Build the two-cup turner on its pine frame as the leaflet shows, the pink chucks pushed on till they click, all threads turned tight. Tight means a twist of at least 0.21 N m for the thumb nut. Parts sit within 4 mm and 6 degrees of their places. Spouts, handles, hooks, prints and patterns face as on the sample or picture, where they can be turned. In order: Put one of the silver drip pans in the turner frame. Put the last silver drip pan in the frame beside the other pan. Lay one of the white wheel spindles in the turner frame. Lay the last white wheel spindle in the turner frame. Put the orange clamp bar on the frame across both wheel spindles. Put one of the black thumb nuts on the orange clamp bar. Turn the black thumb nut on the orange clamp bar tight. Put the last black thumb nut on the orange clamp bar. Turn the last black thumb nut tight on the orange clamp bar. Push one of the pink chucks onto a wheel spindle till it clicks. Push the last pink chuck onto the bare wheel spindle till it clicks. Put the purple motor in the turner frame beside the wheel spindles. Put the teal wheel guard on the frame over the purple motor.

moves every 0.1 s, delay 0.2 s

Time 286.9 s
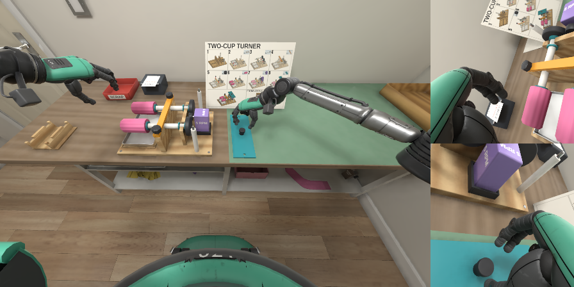C552 R531608361501600500414501551044t515518625i524576626m506577626r490540566l478539560e600551283 L412564349493591540432525431063t515492624i523415625m506414625r490459566l478461559e371532235 E500546

R501517500t500502500m500497500r501500500
R500517500r501500500
R500515500501500500500t500498500r500500501
R500513500r499500500
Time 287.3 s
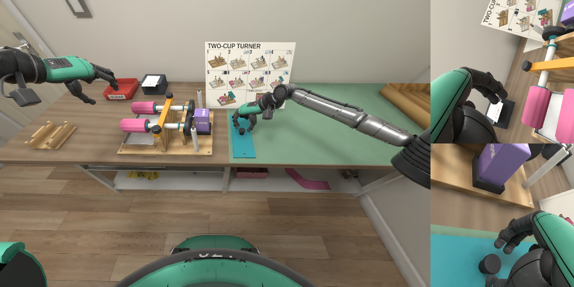C552 R531614361500600500414500551037t515522624i524573626m506574625r490540566l478539560e600553282 L412564349493591540432525431063t515492624i523415625m506414625r490459566l478461559e371532235 E500546

R500510500
R500505500
R500502499
hold
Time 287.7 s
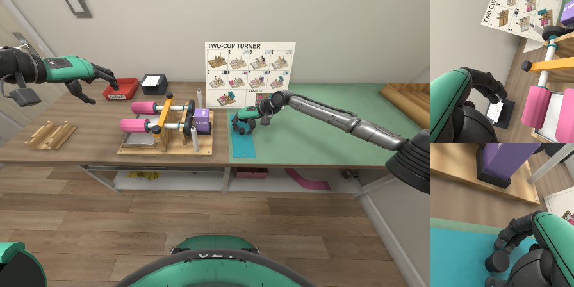C552 R531619361500600501414500551038t515520624i524573626m506573626r490540566l478539560e599556282 L412564349493591540432525431063t515492624i523415625m506414625r490459566l478461559e371532235 E500546

Rt500503500i500497500m500497500
Rt500505500i500494500m500494500
hold
Rt500504500i500494500m500494500
Rt500504500i500494500m500494500
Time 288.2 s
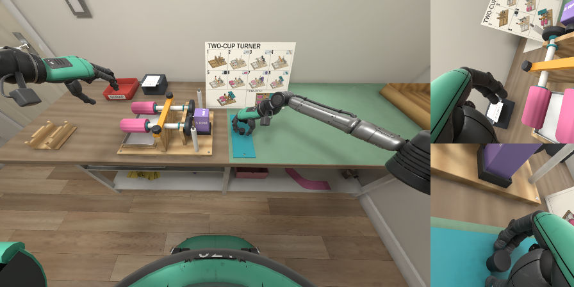C552 R531619361500600501414500551033t515522624i524571626m506571626r490540566l478539560e599556282 L412564349493591540432525431063t515492624i523415625m506414625r490459566l478461559e371532235 E500546

Rt500504500i500494500m500494500
R500500500t500504500i500494500m500494500
Rt500504500m500494500
Rt500502500i500500499m500494500
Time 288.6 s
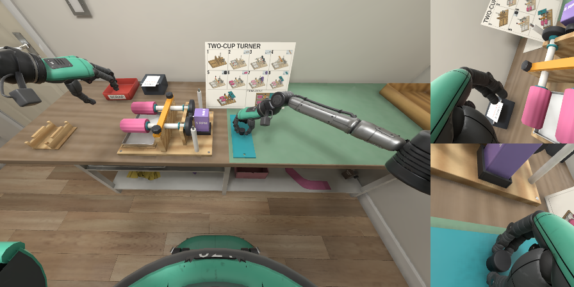C552 R531619361500600501414500551021t515527624i524564626m506563626r490540566l478539560e599556282 L412564349493591540432525431063t515492624i523415625m506414625r490459566l478461559e371532235 E500546

Rt500504499i499496499m500498499
Rt501513496i499492498m500495497r500500498l501501498
Rt501518495i498490498m499493496r500500497
Rl501501497
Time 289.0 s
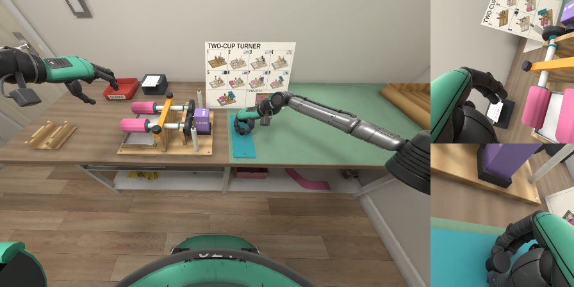C552 R531619361500600501414500551017t515528625i524561625m506559626r490540566l478539560e599556282 L412564349493591540432525431063t515492624i523415625m506414625r490459566l478461559e371532235 E500546

Rt501517495i498490497m499492497r500500497
Rt502517495r500500497l500500498
Rm500492496l500500498
Rt502518494m500492496r500500497l500500498
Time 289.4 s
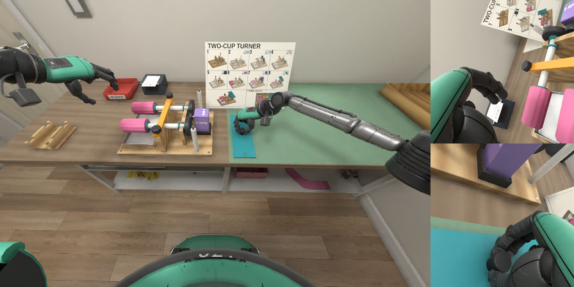C552 R531619361500600501414500551014t515530624i524560626m506559625r490540563l479540556e599556282 L412564349493591540432525431063t515492624i523415625m506414625r490459566l478461559e371532235 E500546

R500499500t502519494i498490496l500501498
R500494500i498489496r500501497l500501498
R499488500t502519494m500491496r500501497l500501498
R496478499t502520494l500501498
R491469498t502520493r500501498l500501498e502486504
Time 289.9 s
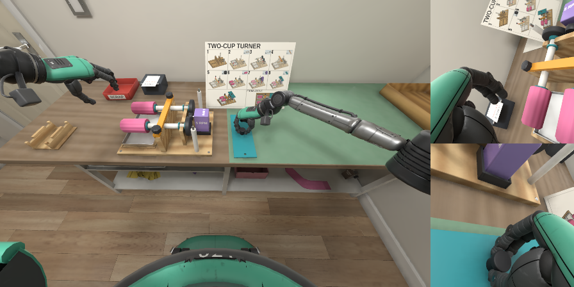C552 R531618361500600501414500551014t515530624i524560626m506559625r490541559l478541553e599556282 L412564349493591540432525431063t515492624i523415625m506414625r490459566l478461559e371532235 E500546

R483460499t503521493i498488496m499490496e499483507
R476457499500500501500t503522492i497487495m499489495r500501499e495483510
R471456499r500501499
R469458500
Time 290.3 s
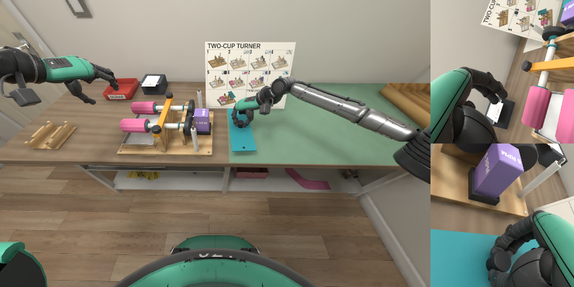C552 R526605360500600501414500551013t515531624i525560626m506559626r490542557l478542551e599551283 L412564349493591540432525431063t515492624i523415625m506414625r490459566l478461559e371532235 E500546

R466460501
R465462501501500501500
R463464502
R461466502
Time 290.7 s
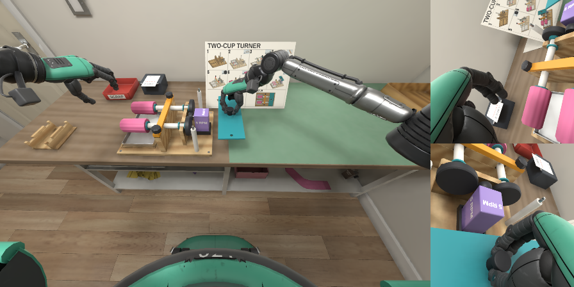C552 R513588361499600501414499551013t515531624i524560626m506559626r490542556l478542551e594545289 L412564349493591540432525431063t515492624i523415625m506414625r490459566l478461559e371532235 E500546

R458471503e469484516
R456478504501500501500e467486515
R458491505e467493512
R463503505e470500509
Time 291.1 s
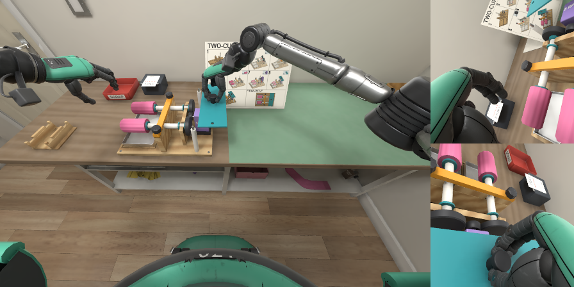C552 R497575362498600502414498551013t515531624i524560626m506559626r490542556l478542551e583540295 L412564349493591540432525431063t515492624i523415625m506414625r490459566l478461559e371532235 E500546

R475509504
R486510502
R495506501
hold
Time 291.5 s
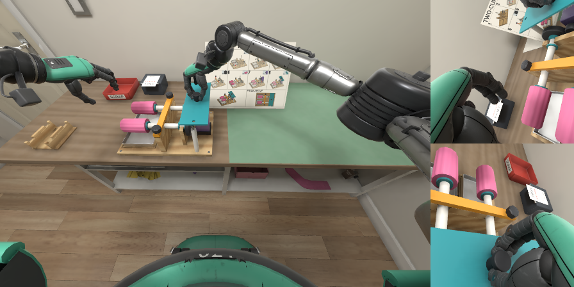C552 R484577364498600502414497551013t515531624i524560626m506559626r490542556l478542551e571538299 L412564349493591540432525431063t515492624i523415625m506414625r490459566l478461559e372532235 E500546

hold
hold
R501500500500501501500
R501502500501501502500
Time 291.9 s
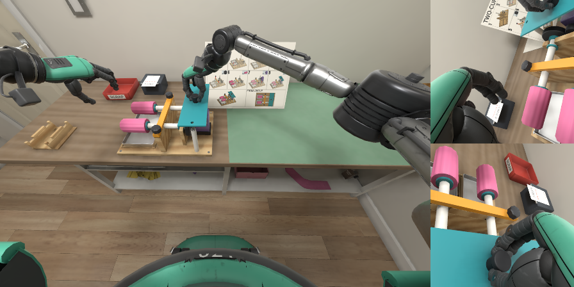C552 R482578364498600502414497551013t515531624i524560626m506559626r490542556l478542551e570539300 L412564349493591540432525431063t515492624i523415625m506414625r490459566l478461559e371532235 E500546

R501503499502500502500
R500504499
R500506500
R500506500
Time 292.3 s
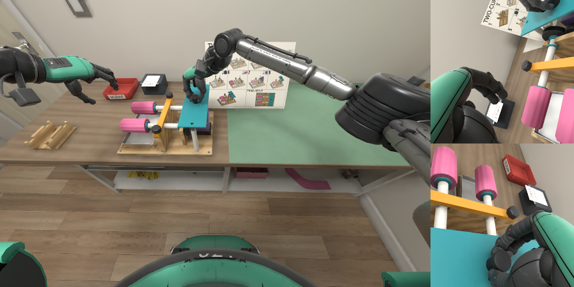C552 R483579364496600504414494551013t515531624i524560626m506559626r490542556l478542551e571540299 L412564349493591540432525431063t515492624i523415625m506414625r490459566l478461559e371532235 E500546

R500505500
R500505500
R500505500
R500505499
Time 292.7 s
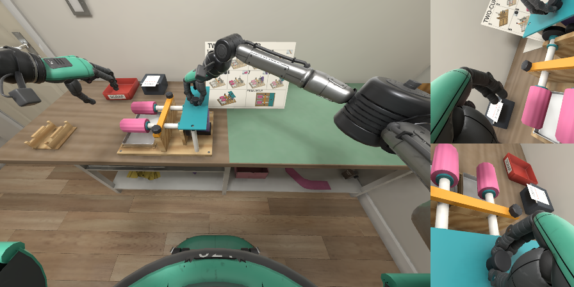C552 R483581364496600504414494551013t515531624i524560626m506559626r490542556l478542551e571541299 L412564349493591540432525431063t515492624i523415625m506414625r490459566l478461559e371532235 E500546

R501505499
R501505499
hold
R500501500
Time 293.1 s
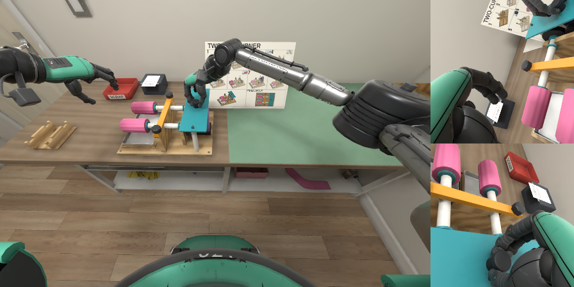C552 R483584364496600504414494551013t515531624i524560626m506559626r490542556l478542551e571543299 L412564349493591540432525431063t515492624i523415625m506414625r490459566l478461559e371532235 E500546

hold
hold
R500499500
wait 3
R500500500t501515496i499491497m499492496
Rt500504499i500497499m500498499
Rt500499500i500501500m500501500
Rt500499500i499501500m500502500
Rt500498500i499502500m500502500
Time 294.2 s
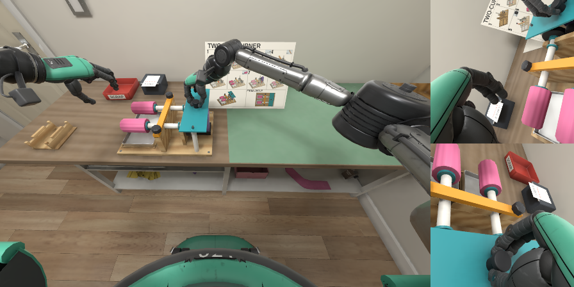C552 R483584364496600504414494551015t515530624i524561626m506559626r490542556l478542551e571543299 L412564349493591540432525431063t515492624i523415625m506414625r490459566l478461559e371532235 E500546

Rt500498500i500502500m500502500
Rt500494500i500508500m500508500r500499502l500499501
Rt500490500i500511499m500512499r500499504l501498503
Rt500493500l501498506
Rt500495500i500505500m500506500r500499507l500499504
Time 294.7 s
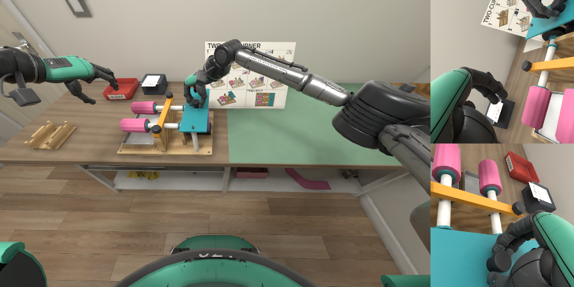C552 R483584364496600504414494551025t515525624i524567626m506565626r490542557l478541551e571543299 L412564349493591540432525431063t515492624i523415625m506414625r490459566l478461559e371532235 E500546

Rt500497500i500501500r500499505l500500502
Rr500499505l500500502
R500499500t501498500
R500496500
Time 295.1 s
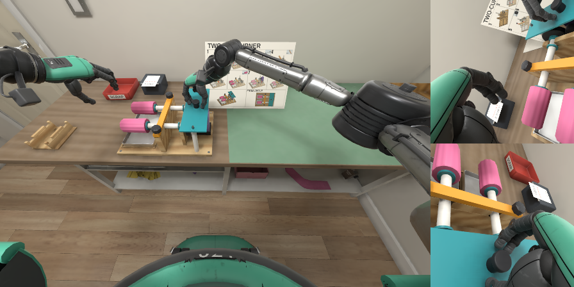C552 R483584364496600504414494551039t515519624i524574625m506574625r490540564l478540556e571543299 L412564349493591540432525431063t515492624i523415625m506414625r490459566l478461559e371532235 E500546

R500491500t500501500r500500501l500500502
R500482499t500502500
R500477499
R500480500l501499501
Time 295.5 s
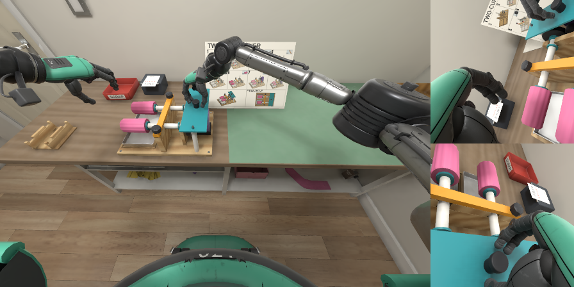C552 R483582364496600504414494551040t515518624i523573625m506574625r490540566l478540558e571542299 L412564349493591540432525431063t515492624i523415625m506414625r490459566l478461559e371532235 E500546

R500487500
R500493500
hold
hold
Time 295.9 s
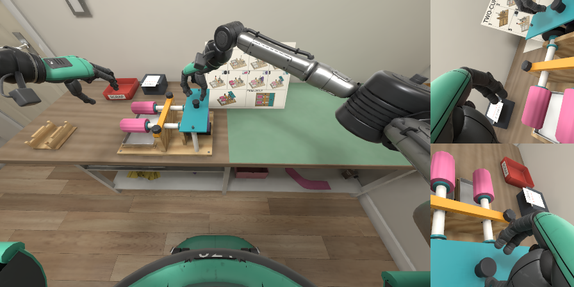C552 R483575364496600504414494551038t515520624i523573625m506574625r490540566l479539560e571539299 L412564349493591540432525431063t515492624i523415625m506414625r490459566l478461559e371532235 E500546

R501499499
R503496499
R507491500
R516485500
R524480500
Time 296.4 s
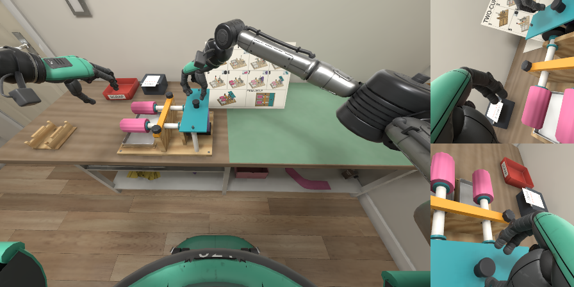C552 R483574364496600504414494551038t515520624i523573625m506574625r490540566l479539560e571539299 L412564349493591540432525431063t515492624i523415625m506414625r490459566l478461559e371532235 E500546

R533477500
R538477500e525491492
R539480500e525491491
R534484500e522494491
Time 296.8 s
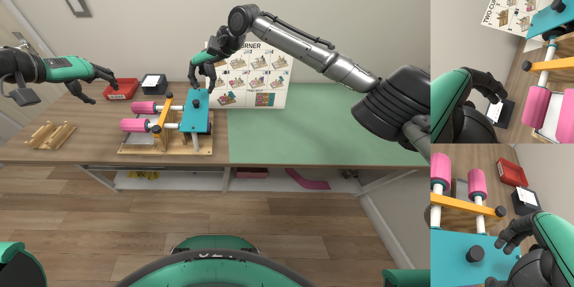C552 R492566364495600504414494551038t515520624i523573625m506574625r490540566l479539560e578537298 L412564349493591540432525431063t515492624i523415625m506414625r490459566l478461559e371532235 E500546

R525490500
R516495499
hold
R502499500
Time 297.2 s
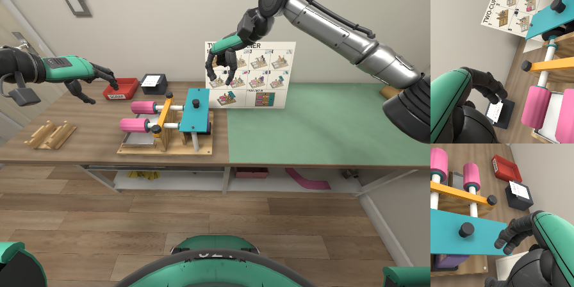C552 R506560364495600504414494551038t515520624i523573625m506574625r490540566l479539560e587534294 L412564349493591540432525431063t515492624i523415625m506414625r490459566l478461559e371532235 E500546

R500500500
hold
hold
hold
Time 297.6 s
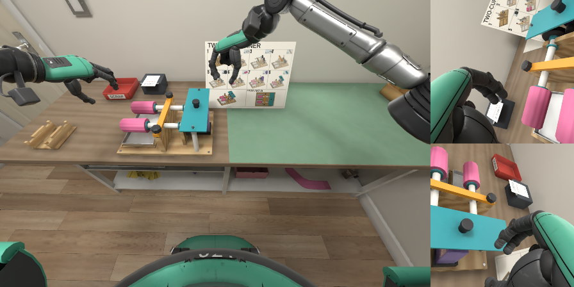C552 R508559364495600504414494551038t515520624i523573625m506574625r490540566l479539560e588534294 L412564349493591540432525431063t515492624i523415625m506414625r490459566l478461559e371532235 E500546

hold
hold
hold
hold
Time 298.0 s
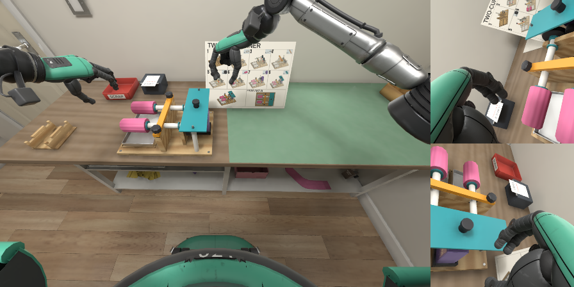C552 R508559364495600504414494551038t515520624i523573625m506574625r490540566l479539560e588534294 L412564349493591540432525431063t515492624i523415625m506414625r490459566l478461559e371532235 E500546

hold
hold
hold
hold
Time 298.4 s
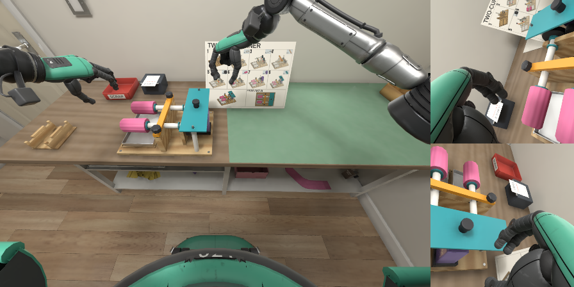C552 R508559364495600504414494551038t515520624i523573625m506574625r490540566l479539560e588534294 L412564349493591540432525431063t515492624i523415625m506414625r490459566l478461559e371532235 E500546

done
